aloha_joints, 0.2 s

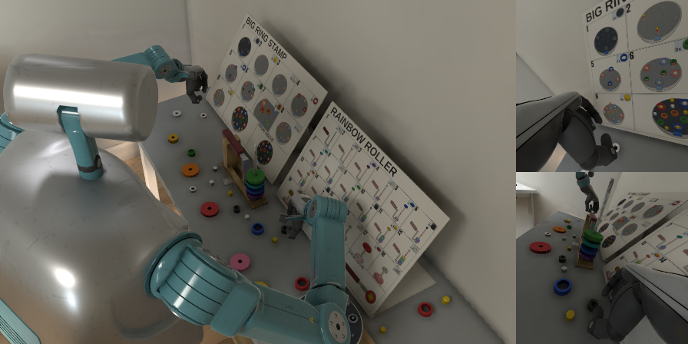R joints 40 28 -43 89 60 -60 -1, 497 -86 820, -20 24 -95, 76 65 0, 13, tips 17 27 106, 17 66 108, 7 44 74. L joints 66 45 -62 61 56 -44 49, 669 384 876, 13 -28 -95, -91 -42 0, 12, tips 18 -28 107, 17 -66 107, 6 -44 75. Torso joints 311. Base. Camera -254 -628 1975, 53 45 -72, 66 -75 1
[1.145, 0.787, -1.086, 1.062, 0.971, -0.775, 0.855, 0.13, 0.018, -0.028, 0.107, 0.017, -0.066, 0.107, 0.006, -0.044, 0.075, 0.696, 0.484, -0.751, 1.559, 1.051, -1.056, -0.017, 0.14, 0.017, 0.027, 0.106, 0.017, 0.066, 0.108, 0.007, 0.044, 0.074, 0.311, 0.000, 0.000, 0.000]

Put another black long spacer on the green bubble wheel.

[1.145, 0.787, -1.086, 1.062, 0.971, -0.775, 0.856, 0.13, 0.018, -0.028, 0.106, 0.017, -0.067, 0.107, 0.006, -0.044, 0.075, 0.696, 0.484, -0.751, 1.559, 1.050, -1.057, -0.016, 0.13, 0.018, 0.027, 0.107, 0.017, 0.066, 0.108, 0.007, 0.044, 0.074, 0.310, 0.000, 0.000, 0.000]
